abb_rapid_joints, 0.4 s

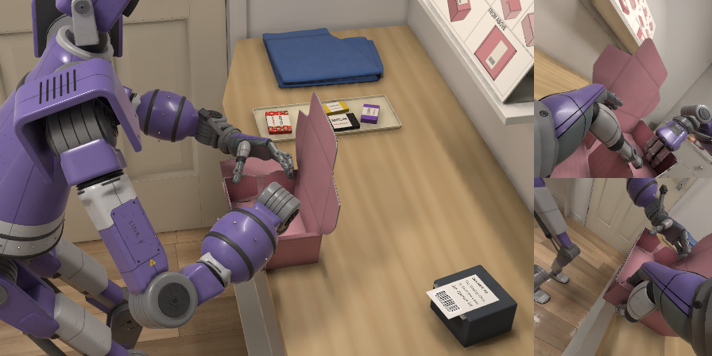R joints 44 37 -35 110 63 -82 -50, 380 -118 772, 0 -14 -99, -2 99 -14, 5, tips 15 36 123, 21 56 125, 4 57 123, -12 56 120. L joints 21 35 -19 94 136 -41 -36, 418 86 840, -6 -98 -17, -97 10 -22, 96, tips 16 11 124, 21 -104 125, 4 -104 125, -11 -106 121. Torso joints 425. Base. Camera 143 -1427 2023, 15 78 -61, 98 -18 0
T_ROB_R: MoveAbsJ [43.8,36.6,-34.9,110.3,62.7,-82.3,-50.2], vmax, fine, tool0;
T_ROB_R: g_MoveTo 5.3;
T_ROB_R: Set_thumb [15.1,36.1,123.2];
T_ROB_R: Set_index [21.1,56.1,124.7];
T_ROB_R: Set_middle [4.0,56.6,123.3];
T_ROB_R: Set_ring [-12.1,55.9,120.4];
T_ROB_L: MoveAbsJ [20.7,34.5,-18.9,93.8,135.9,-41.2,-35.8], vmax, fine, tool0;
T_ROB_L: g_MoveTo 96.0;
T_ROB_L: Set_thumb [15.8,10.6,123.5];
T_ROB_L: Set_index [21.1,-103.9,124.9];
T_ROB_L: Set_middle [3.9,-104.3,125.1];
T_ROB_L: Set_ring [-11.1,-105.7,121.3];
Set_torso [425.3];
Set_base [0.0,0.0,0.0];

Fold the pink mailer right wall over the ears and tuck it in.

T_ROB_R: MoveAbsJ [44.0,36.3,-35.1,110.2,62.5,-82.4,-49.9], vmax, fine, tool0;
T_ROB_R: g_MoveTo 9.8;
T_ROB_R: Set_thumb [15.1,34.3,123.3];
T_ROB_R: Set_index [21.7,58.5,124.8];
T_ROB_R: Set_middle [4.1,59.0,123.3];
T_ROB_R: Set_ring [-12.1,58.2,120.4];
T_ROB_L: MoveAbsJ [20.5,33.3,-18.3,92.2,135.8,-42.8,-38.0], vmax, fine, tool0;
T_ROB_L: g_MoveTo 46.2;
T_ROB_L: Set_thumb [16.5,-32.1,124.5];
T_ROB_L: Set_index [20.0,-80.7,128.4];
T_ROB_L: Set_middle [3.9,-91.0,125.7];
T_ROB_L: Set_ring [-12.5,-97.3,121.2];
Set_base [0.1,0.0,0.0];
